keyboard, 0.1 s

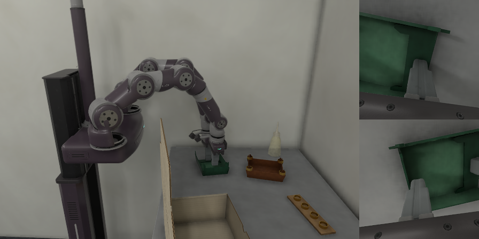R 160 601 1083, -2 99 12, -15 -12 98, 0. L 142 641 1205, 2 99 -12, -14 13 98, 0. Base. Camera 658, 0 33 94, 100 1 0

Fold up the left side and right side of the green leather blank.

-
